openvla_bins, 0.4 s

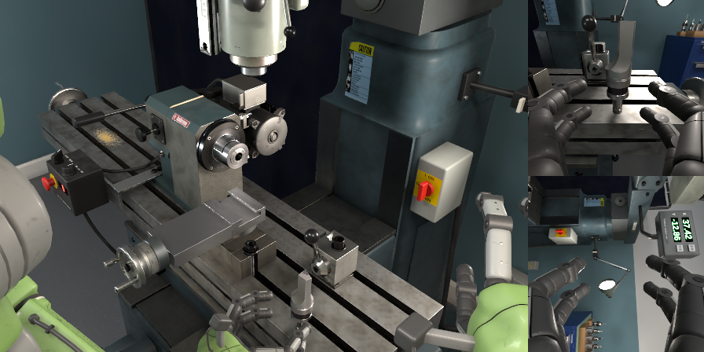R 215 64 477, 22 -54 81, 0 -83 -55, 70, tips 19 -43 147, 18 43 147, -18 43 147, -18 -43 147. L 30 230 813, 75 -31 58, 65 42 -63, 71, tips 19 45 146, 18 -42 146, -18 -39 146, -18 39 147. Camera 685, -1 -83 -55

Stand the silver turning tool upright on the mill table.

128 128 128 128 128 128 141 128 128 128 128 128 128 128 128 128 128 128 128 95 118 106 128 128 128 173 128 128 128 128 127 128 128 125 128 128 131 128
